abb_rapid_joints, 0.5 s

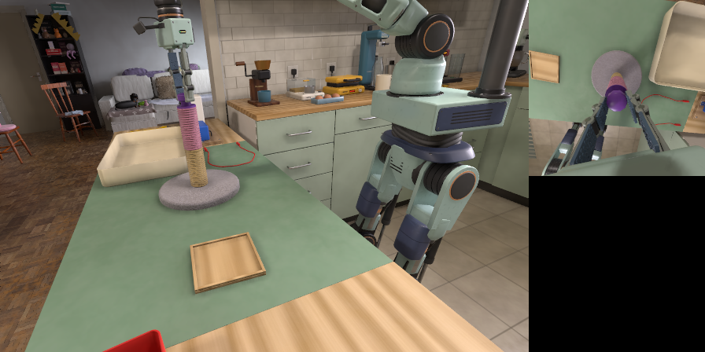R joints 3 57 -19 40 15 85 134, 688 -112 313, 0 0 -100, 52 -85 0, 40. Torso joints 444. Base. Camera 627 731 409, -17 -90 -41, -98 21 -5
MoveAbsJ [3.1,56.5,-18.7,40.1,15.2,85.3,133.7], vmax, fine, tool0;
g_MoveTo 39.9;
Set_torso [444.0];
Set_base [0.0,0.0,0.0];

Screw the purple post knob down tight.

MoveAbsJ [1.1,56.8,-23.8,40.7,18.9,85.1,163.5], vmax, fine, tool0;
g_MoveTo 28.2;
